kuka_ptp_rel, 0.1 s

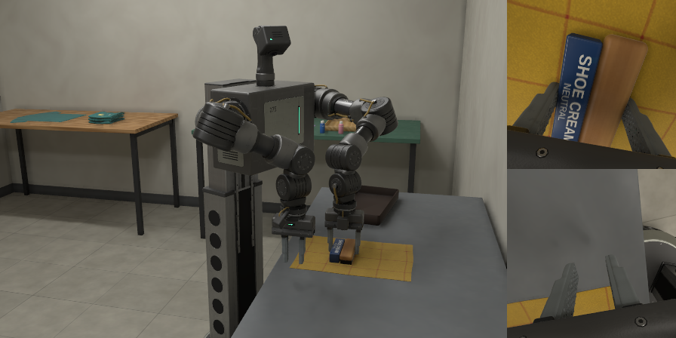R joints 105 47 -125 124 -65 -5 49, 418 -327 866, 0 0 -100, -91 -41 0, 32. L joints 92 -18 -114 81 -66 6 123, 436 -98 822, 0 0 -100, 91 41 1, 69. Torso joints 714. Base. Camera 1252 -1425 1487, -64 72 -26, 75 66 -2

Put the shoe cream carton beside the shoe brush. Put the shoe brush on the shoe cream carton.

L: PTP_REL {A1 0.09, A2 -0.05, A3 0.07, A4 -0.02, A5 -0.08, A6 0.11, A7 0.01}
L: GRIP(63.6)
